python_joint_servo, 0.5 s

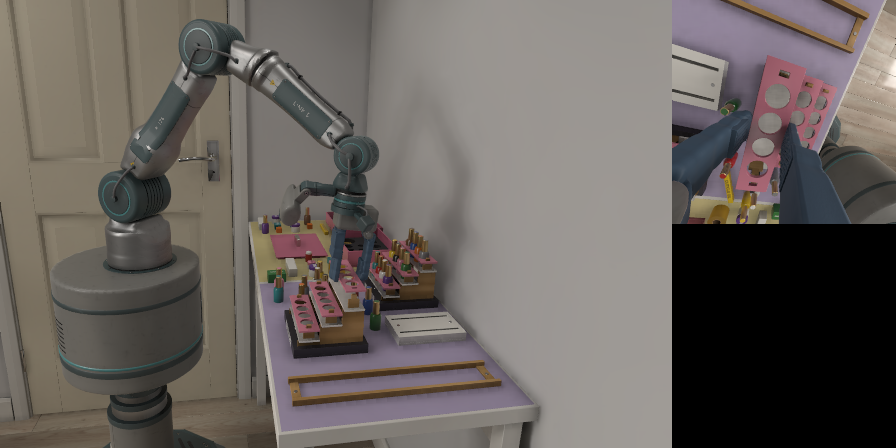R joints 56 30 97 -4 59 -121, 322 -453 919, -11 5 -99, -92 37 12, 40. Torso joints 100. Base. Camera -228 -1253 1305, 54 80 -28, 83 -55 3
arm.servo_j([0.970, 0.518, 1.692, -0.074, 1.029, -2.118])
arm.gripper.move(0.040)
torso.move(0.100)
base.move(0.000, 0.000, 0.000)

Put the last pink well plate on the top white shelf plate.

arm.servo_j([0.967, 0.532, 1.720, -0.083, 0.980, -2.107])
arm.gripper.move(0.031)
